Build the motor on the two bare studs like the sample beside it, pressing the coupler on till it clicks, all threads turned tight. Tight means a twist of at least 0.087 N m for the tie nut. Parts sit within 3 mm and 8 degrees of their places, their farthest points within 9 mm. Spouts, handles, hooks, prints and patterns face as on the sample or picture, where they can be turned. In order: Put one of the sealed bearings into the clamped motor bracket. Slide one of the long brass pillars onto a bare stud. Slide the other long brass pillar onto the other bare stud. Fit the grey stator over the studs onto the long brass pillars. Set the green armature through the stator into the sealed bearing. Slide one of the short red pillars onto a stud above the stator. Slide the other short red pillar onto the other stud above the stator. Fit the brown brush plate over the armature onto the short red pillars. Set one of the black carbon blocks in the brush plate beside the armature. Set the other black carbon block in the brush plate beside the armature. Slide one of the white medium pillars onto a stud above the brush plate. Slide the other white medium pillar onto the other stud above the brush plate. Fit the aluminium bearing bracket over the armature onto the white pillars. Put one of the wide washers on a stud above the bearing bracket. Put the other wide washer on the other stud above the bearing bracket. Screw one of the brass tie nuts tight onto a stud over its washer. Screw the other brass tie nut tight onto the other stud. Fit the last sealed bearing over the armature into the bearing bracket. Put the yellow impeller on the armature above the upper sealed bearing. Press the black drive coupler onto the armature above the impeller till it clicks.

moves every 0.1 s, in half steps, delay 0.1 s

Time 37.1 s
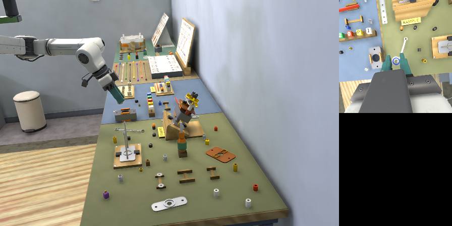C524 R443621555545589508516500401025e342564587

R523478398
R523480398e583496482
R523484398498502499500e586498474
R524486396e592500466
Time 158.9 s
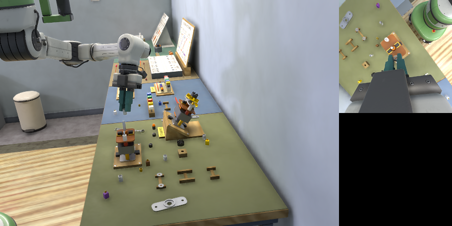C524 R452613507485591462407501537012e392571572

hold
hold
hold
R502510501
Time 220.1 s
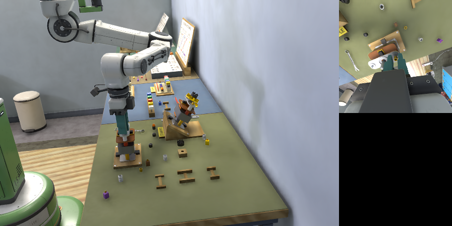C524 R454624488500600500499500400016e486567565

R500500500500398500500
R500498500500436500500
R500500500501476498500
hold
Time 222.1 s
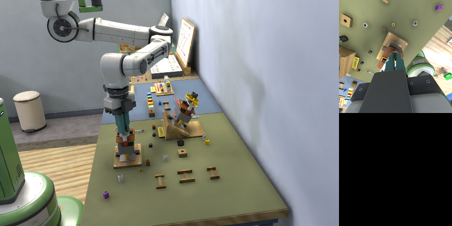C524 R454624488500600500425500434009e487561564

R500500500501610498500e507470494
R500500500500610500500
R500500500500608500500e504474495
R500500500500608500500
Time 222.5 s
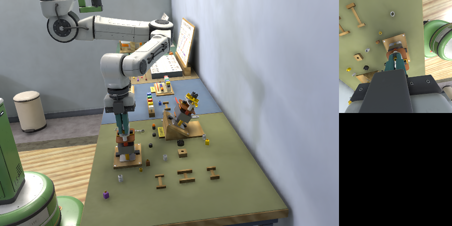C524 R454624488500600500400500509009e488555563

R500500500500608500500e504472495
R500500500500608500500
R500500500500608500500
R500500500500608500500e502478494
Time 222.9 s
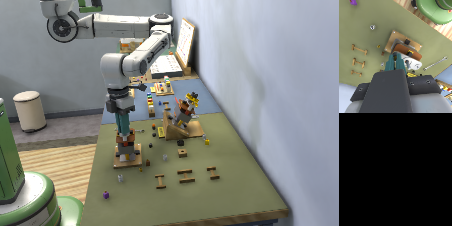C524 R454624488500600500437500578009e489550561

R500500500500608500500
R500500500500608500500
R499500502500608500500e500480494
R499500502500608500500
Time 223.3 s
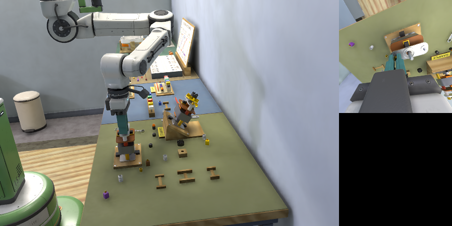C524 R454624488500600500512500599009e489546560

R499500502500608500500
R500500500500610500500e500484494
R499500502501610498500
R499500502501608498500
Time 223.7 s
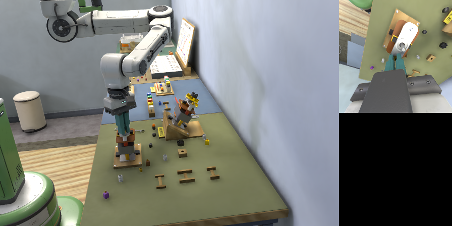C524 R454624488500600500581500559009e489542559

R499500502500600500510e500486496
R499498502502564501507
hold
hold
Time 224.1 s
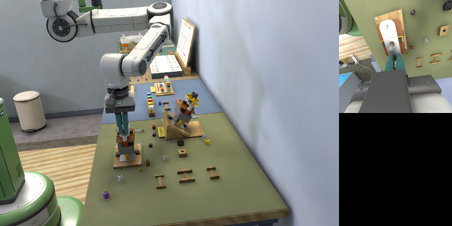C524 R454624488500600500600500505009e489539558

R499498502500500500500
hold
hold
hold
R500500500500454500500
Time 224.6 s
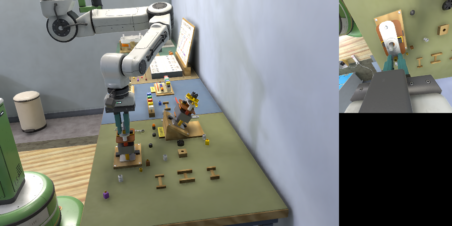C524 R454624489500600500600500505016e489539558

R500500500500410500500e500514500
R500500500500394500500
R500500500500392500500e499510502
R500500500500392500500
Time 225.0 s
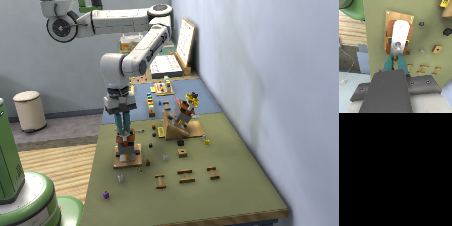C524 R454624489500600500584500554016e489542559

R500500500500392500500
R500500500500390500500
R498498499500390500500e499512502
R500498500501392498500
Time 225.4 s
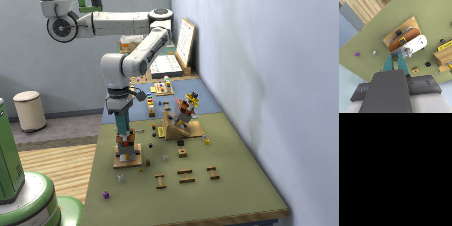C524 R454624489500600500519500598016e489546560

R500500500501392498500
R500500500500392500500
R498500499498392499500e498520506
R500500500498392499500
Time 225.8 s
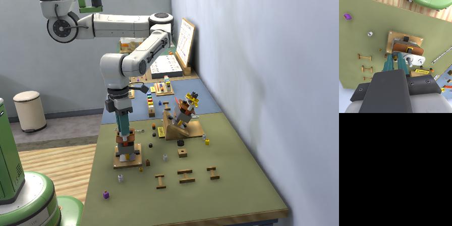C524 R454624489500600500442500582016e489549561

R500500500500392500500e498520506
R500500500500392500500
R500498500500392500500e497520503
R500498500500392500500
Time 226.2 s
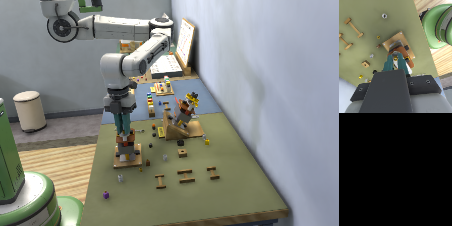C524 R454624488500600500401500515016e488554562

R500500500500392500500
R498500499500392500500e495526502
R498500499498392499500
R500500500498392499500e493526506
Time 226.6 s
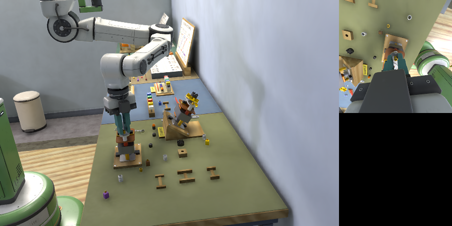C524 R454624488500600500420500439016e487559563

R500500500500392500500
R500498500500392500500
R500500500500392500500e492532505
R500500500500390500500
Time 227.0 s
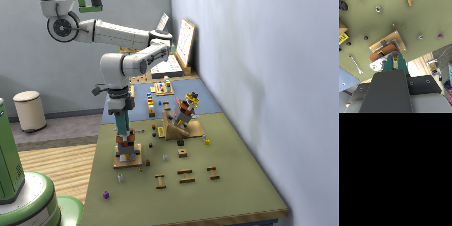C524 R454624488500600500488500401016e486566564

R500500500500398500500e490530503
R500500500498436499500
hold
hold
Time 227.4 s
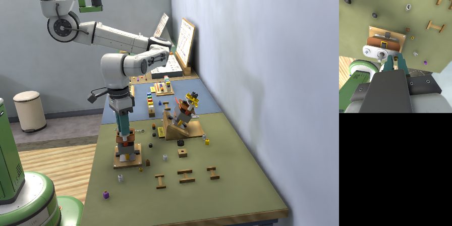C524 R454624488500600500553500415016e484572565

R497500501500500500484
hold
R500498500
hold
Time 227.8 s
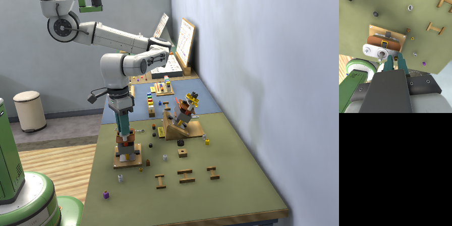C524 R453624489500600500555499416016e484572565

hold
hold
R500500500502508501500
R500500500502546501500
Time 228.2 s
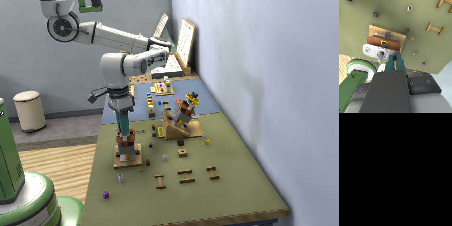C524 R454624488500600500555499416009e484572565

R500500500500586500500e510470497
R500500500500604500500
R499500502500606500500e510462495
R499500502500608500500
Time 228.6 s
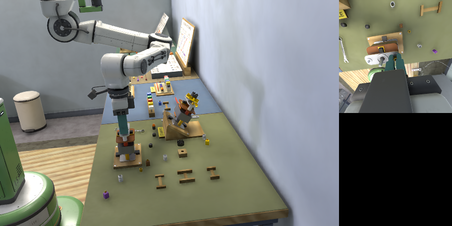C524 R454624488500600500505500400009e485567565

R499500502500608500500
R499500502501608498500e507466492
R499500502501608498500
R499500502503608499500
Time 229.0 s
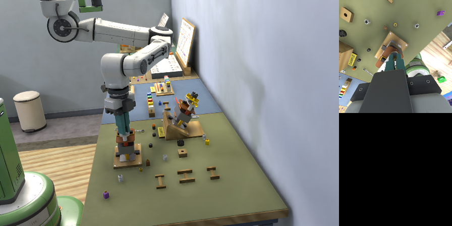C524 R454624488500600499432500427009e487560564

R499500502503608499500e507472494
R499500502502610501500
R499500502502610501500e505472493
R499500502501608498500
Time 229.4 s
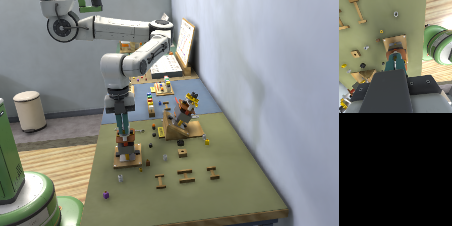C524 R454624488500600500400500499009e488555563

R499500502501608498500
R499500502501608498500e503474492
R499500502502608501500
R499500502502608501500
